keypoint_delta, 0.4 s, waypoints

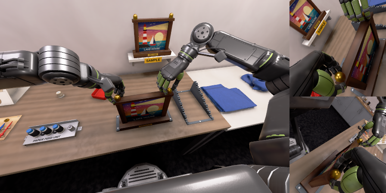R 112 304 317, 0 100 -1, -88 0 -48, 28, tips 15 25 124, 21 69 126, 4 69 125, -12 69 122, -28 71 109. L -117 305 272, 0 100 0, -46 0 -89, 29, tips 15 -25 124, 21 -69 126, 4 -69 125, -13 -69 121, -28 -71 109. Base. Camera 553, 0 74 67, 100 0 0

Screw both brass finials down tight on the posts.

R501501500466500515531500489t500505500i500493499m500495500r500494500l500495500 L501500503535499505465499491t500495500i500507500m500505500r500504500l500505500 B500500500
